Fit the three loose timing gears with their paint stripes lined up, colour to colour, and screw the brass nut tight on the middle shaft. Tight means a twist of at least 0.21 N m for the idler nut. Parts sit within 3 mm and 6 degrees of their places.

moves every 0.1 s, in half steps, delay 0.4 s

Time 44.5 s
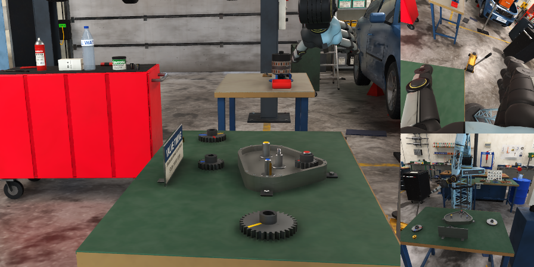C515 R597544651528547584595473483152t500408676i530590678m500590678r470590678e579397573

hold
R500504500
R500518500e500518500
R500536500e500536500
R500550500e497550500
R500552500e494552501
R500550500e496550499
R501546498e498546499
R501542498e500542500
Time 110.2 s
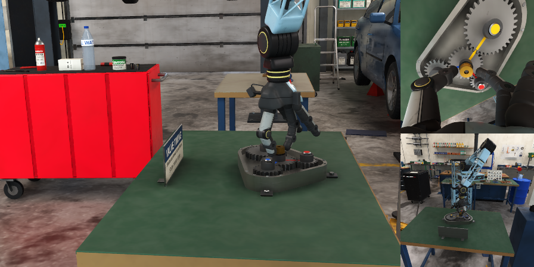C515 R553600577503600505561494579040t500467675i530624657m500530678r470624658e578434517

R500500500501424498500
R500500500500426500500
R502500501500428500500e498476552
R500498503500428500500
R500500500501428498500
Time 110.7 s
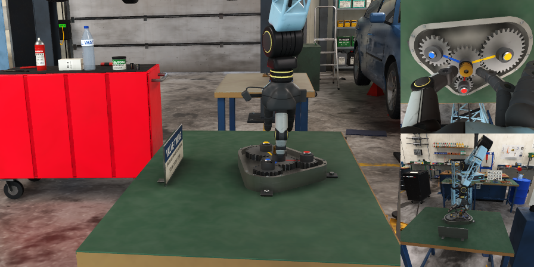C515 R553600578499600506496494600040t500467675i530624657m500530678r470624658e577428526

R500500500500428500500
R500500503500428500500
R499498504500428500500e500484556
R500500500501426498500
R500500497500424497500
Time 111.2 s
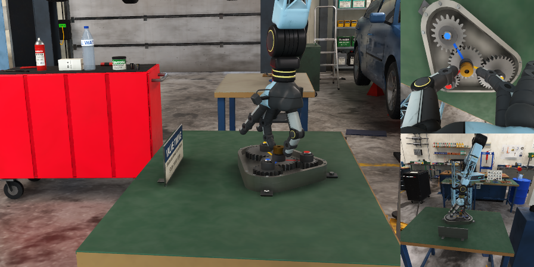C515 R553600578496600506441493581040t500467675i530624657m500530678r470624658e577423537

R499500502498420499500
R498500503500416500500
R499500502500410500500
R498500499501398498500
R498500499501388498500m500499500e502498540
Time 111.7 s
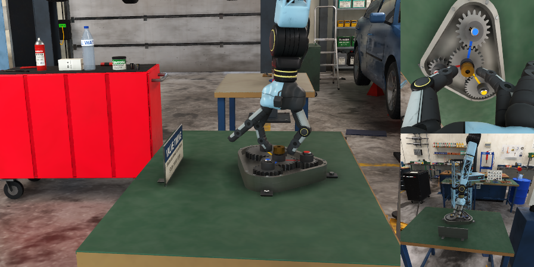C515 R553600577494600502402494521040t500467675i530624657m500530678r470624658e577419554

R498500499501382498500t500504500m500495500
R500500500498388499500t500508501m500492501
R501500498498408499500t500510501m500496501e499502514
R500500500500438500500t500504500m500495500
R498500499500480500500t500504500m500499499
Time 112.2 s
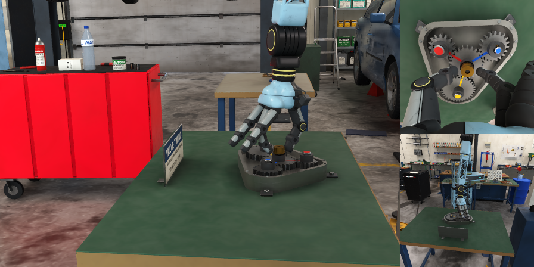C515 R552600577495600497422494437039t500467675i530624657m500530678r470624658e578418567

R500500500500518500500t500504498m500491497
R502500501500552500500t500513496i500496503m500481493r500497503
R500500500500576500500t500519493i500492506m500471488r500493506
R502498501500596500500t500520492i500493506m500468486r500490508
R502498501499608502500t500520492i500492506r500492507
